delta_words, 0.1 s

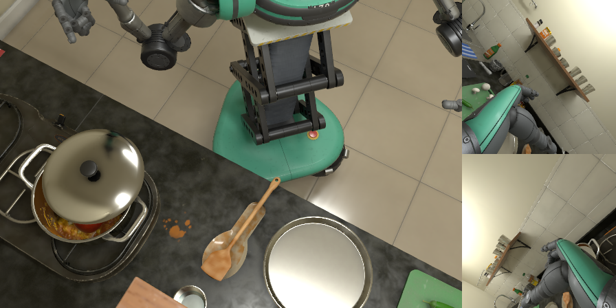R -243 661 548, 72 -11 -68, -69 -1 -72, 72, tips 15 -12 123, 15 105 124, 6 44 74, -10 40 67, -21 39 60. L 398 713 345, -97 -6 -24, -24 2 97, 96, tips 15 12 123, 21 -106 124, 4 -106 125, -13 -107 122, -28 -104 102. Camera 1939, 0 92 40, 100 0 0

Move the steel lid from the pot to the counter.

R left 14 down 13 near 40 tipaway 6 ccw 1 tipleft 8 close 1t500500500i500500500m500500500r500500499l501500500 L right 0
